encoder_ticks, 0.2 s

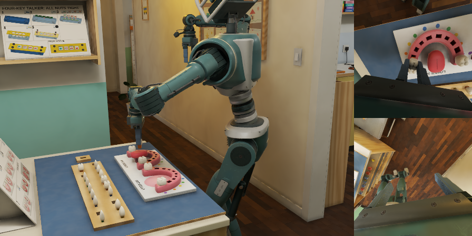R joints -5 116 23 119 -60 92 -144, 335 -345 1165, 0 0 -100, 0 -100 0, 110. L joints 52 58 -72 118 -114 85 77, 371 236 873, 1 -1 -100, -33 94 -1, 21. Torso joints 440. Base. Camera -327 1579 1371, 35 -90 -26, -93 -36 -2
1989,3363,2311,3399,1370,3091,406,110,2642,2709,1226,3394,752,3018,2929,21,440,0,0,2048

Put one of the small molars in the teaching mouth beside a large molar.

1988,3363,2311,3399,1370,3091,406,110,2636,2706,1222,3385,744,3010,2925,15,440,0,0,2048
